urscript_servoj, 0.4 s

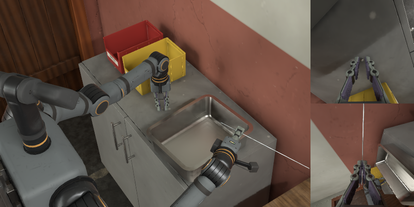R joints 14 -4 112 35 -60 72, 638 -77 265, 80 54 -25, -35 9 -93, 0. L joints 53 17 34 10 -89 46, 630 389 28, 0 0 -100, -87 50 0, 16. Torso joints 718. Camera -61 -872 1382, 34 65 -68, 85 -52 -8
servoj([0.2483, -0.0767, 1.9463, 0.6161, -1.0553, 1.2632]) # right
rq_move(255) # right
servoj([0.9308, 0.3019, 0.5977, 0.1816, -1.5498, 0.7997]) # left
rq_move(217) # left
set_torso([0.718])

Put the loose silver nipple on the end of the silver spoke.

servoj([0.9364, 0.2996, 0.5728, 0.1782, -1.5278, 0.7969]) # left
